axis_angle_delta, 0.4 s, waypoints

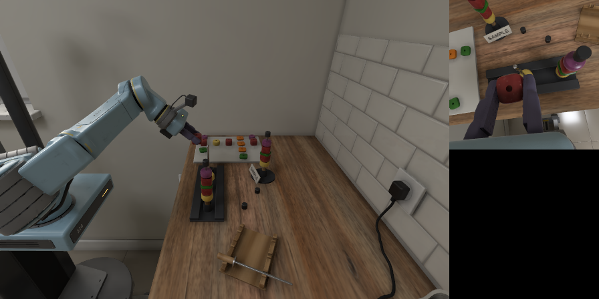R 586 11 205, 74 1 -67, 1 -100 0, 28. Camera 669 -560 503, 0 87 -50, 100 0 1

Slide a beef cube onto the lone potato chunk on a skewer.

position: 2.9 -0.1 -0.5; gripper: 2.3
